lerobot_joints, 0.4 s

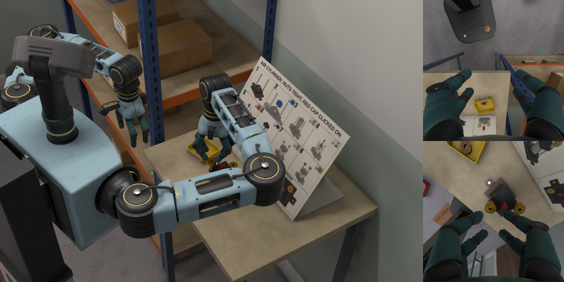R joints 92 34 -85 104 96 -99 128, 427 -98 167, -7 -4 -100, 54 -84 0, 32, tips 18 -24 131, 19 24 131, -19 17 129, -19 -18 129. L joints 89 51 -82 134 95 -96 -22, 329 135 159, 0 0 -100, 26 96 0, 72, tips 19 44 131, 19 -44 131, -19 -44 131, -19 44 131. Torso joints 659. Base. Camera -340 -859 1255, 51 51 -69, 71 -70 1
{"right_j1.pos": 91.9, "right_j2.pos": 34.0, "right_j3.pos": -85.0, "right_j4.pos": 104.5, "right_j5.pos": 95.9, "right_j6.pos": -98.9, "right_j7.pos": 128.1, "right_grip.pos": 29, "right_thumb_x.pos": 17.9, "right_thumb_y.pos": -24.2, "right_thumb_z.pos": 130.6, "right_index_x.pos": 18.6, "right_index_y.pos": 24.1, "right_index_z.pos": 131.4, "right_middle_x.pos": -18.6, "right_middle_y.pos": 17.2, "right_middle_z.pos": 129.0, "right_ring_x.pos": -18.6, "right_ring_y.pos": -17.9, "right_ring_z.pos": 128.9, "left_j1.pos": 88.9, "left_j2.pos": 51.0, "left_j3.pos": -81.8, "left_j4.pos": 134.4, "left_j5.pos": 94.6, "left_j6.pos": -95.8, "left_j7.pos": -21.7, "left_grip.pos": 64, "left_thumb_x.pos": 18.6, "left_thumb_y.pos": 43.9, "left_thumb_z.pos": 130.6, "left_index_x.pos": 18.6, "left_index_y.pos": -44.2, "left_index_z.pos": 131.2, "left_middle_x.pos": -18.6, "left_middle_y.pos": -44.1, "left_middle_z.pos": 131.0, "left_ring_x.pos": -18.6, "left_ring_y.pos": 44.1, "left_ring_z.pos": 131.4, "t1.pos": 659.0, "forward.pos": 0.0, "left.pos": 0.0, "turn_left.pos": 0.0}

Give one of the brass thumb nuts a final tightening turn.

{"right_j1.pos": 93.5, "right_j2.pos": 37.4, "right_j3.pos": -85.4, "right_j4.pos": 101.3, "right_j5.pos": 92.0, "right_j6.pos": -100.4, "right_j7.pos": 68.7, "right_grip.pos": 31, "right_thumb_x.pos": 18.8, "right_thumb_y.pos": -24.8, "right_thumb_z.pos": 130.8, "right_index_x.pos": 18.6, "right_index_y.pos": 24.6, "right_index_z.pos": 131.3, "right_middle_x.pos": -18.6, "right_middle_y.pos": 25.4, "right_middle_z.pos": 130.7, "right_ring_x.pos": -18.6, "right_ring_y.pos": -24.9, "right_ring_z.pos": 130.9, "left_j1.pos": 89.0, "left_j2.pos": 51.0, "left_j3.pos": -81.6, "left_j4.pos": 134.4, "left_j5.pos": 94.9, "left_j6.pos": -95.9, "left_j7.pos": -21.6, "left_grip.pos": 64, "left_thumb_x.pos": 18.6, "left_thumb_y.pos": 43.8, "left_thumb_z.pos": 130.6, "left_index_x.pos": 18.6, "left_index_y.pos": -44.6, "left_index_z.pos": 131.2, "left_middle_x.pos": -18.6, "left_middle_y.pos": -43.9, "left_middle_z.pos": 131.1, "left_ring_x.pos": -18.6, "left_ring_y.pos": 45.2, "left_ring_z.pos": 131.3, "t1.pos": 657.7, "forward.pos": 0.1, "left.pos": 0.1, "turn_left.pos": 0.0}
